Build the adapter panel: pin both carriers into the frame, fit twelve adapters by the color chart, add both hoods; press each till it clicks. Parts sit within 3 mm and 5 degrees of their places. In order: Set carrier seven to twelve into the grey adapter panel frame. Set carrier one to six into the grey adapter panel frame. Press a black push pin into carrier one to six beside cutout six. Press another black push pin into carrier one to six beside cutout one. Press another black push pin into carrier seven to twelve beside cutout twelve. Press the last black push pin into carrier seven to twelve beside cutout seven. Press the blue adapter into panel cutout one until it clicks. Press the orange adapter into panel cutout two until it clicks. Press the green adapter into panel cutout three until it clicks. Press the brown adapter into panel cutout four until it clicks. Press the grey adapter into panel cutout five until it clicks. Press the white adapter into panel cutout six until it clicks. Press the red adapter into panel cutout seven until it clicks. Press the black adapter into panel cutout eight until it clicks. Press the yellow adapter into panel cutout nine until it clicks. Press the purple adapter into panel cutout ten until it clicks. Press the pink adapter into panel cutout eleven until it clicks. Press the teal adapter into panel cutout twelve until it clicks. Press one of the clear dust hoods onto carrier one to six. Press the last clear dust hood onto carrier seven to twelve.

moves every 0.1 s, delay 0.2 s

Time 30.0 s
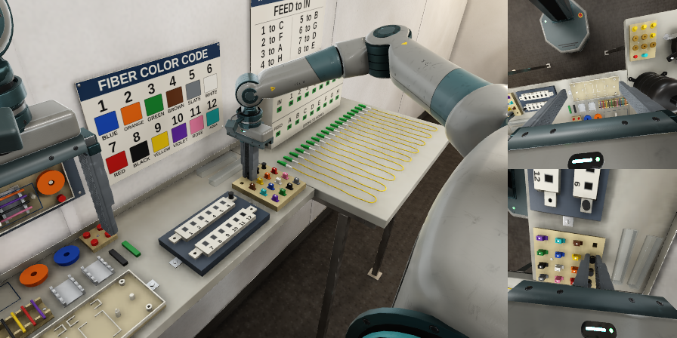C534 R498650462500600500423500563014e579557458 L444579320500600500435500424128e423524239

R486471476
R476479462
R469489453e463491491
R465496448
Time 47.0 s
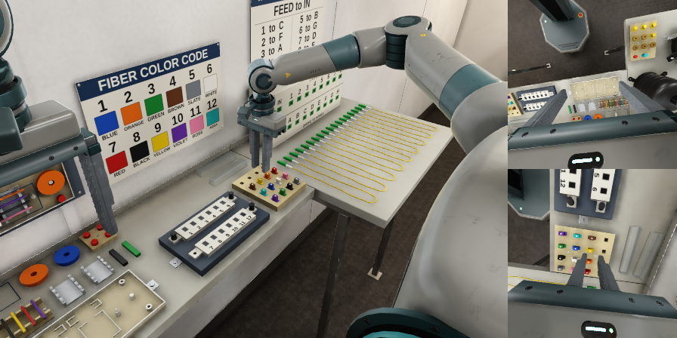C534 R506641462500600499423500563027e589553459 L444579320500600500435500424128e423524239

R504513515
hold
hold
hold
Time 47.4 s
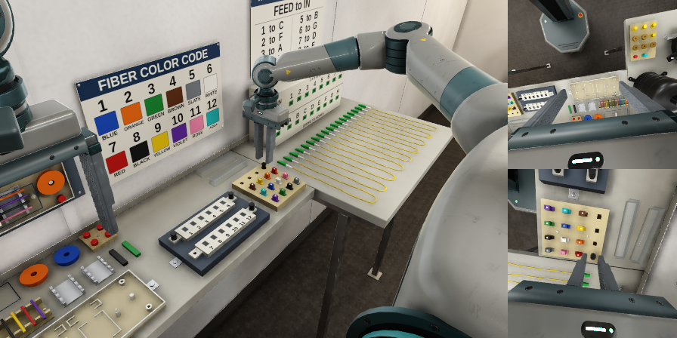C534 R509644475500600499423500563027e590556460 L444579320500600500435500424128e423524239

hold
hold
hold
R500506499
R500513499
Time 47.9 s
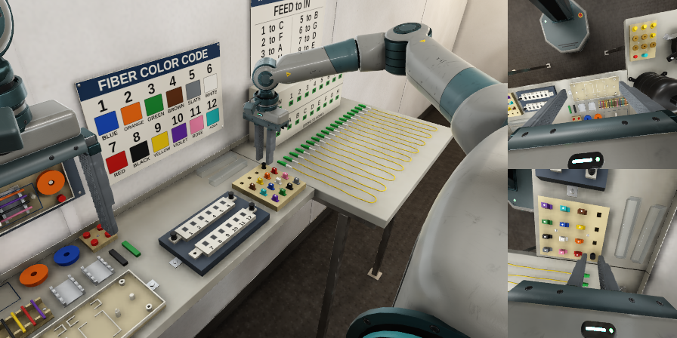C534 R509645475500600500423500563027e591556460 L444579320500600500435500424128e423524239

R500517499
R500514499
R501509499
hold
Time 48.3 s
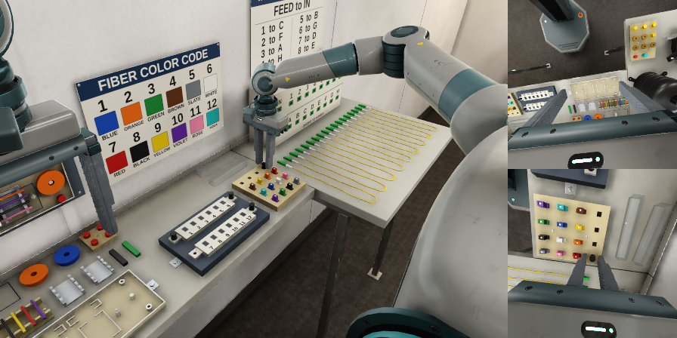C534 R509649475500600500423500563027e590558460 L444579320500600500435500424128e423524239

R501500499
R501499499500500500473
hold
hold
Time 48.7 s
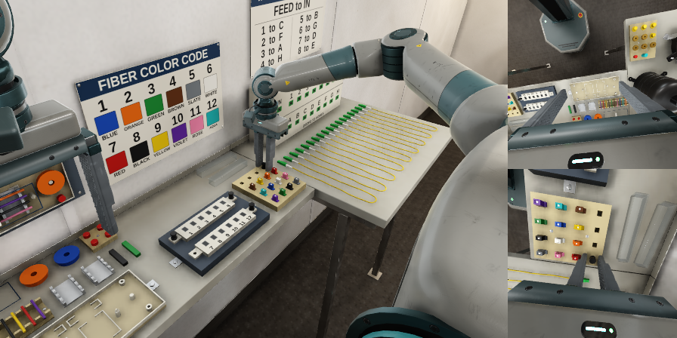C534 R509651475500600500423500563018e590559460 L444579320500600500435500424128e423524239

hold
R500497499
R500489499
R499480497
R494472485e495486499
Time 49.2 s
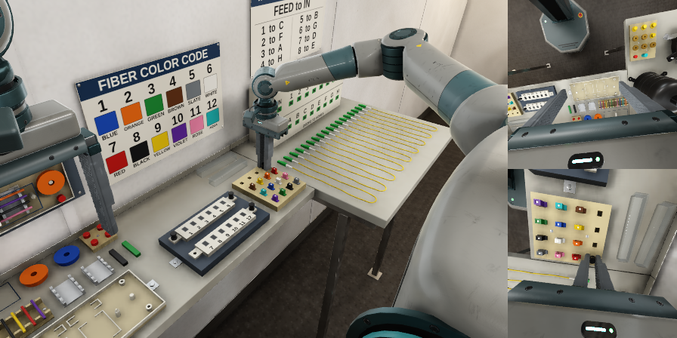C534 R509650475500600500423500563014e590559460 L444579320500600500435500424128e423524239

R488471470e490483498
R480479454e482485497
R475489443e473489496
R472496437
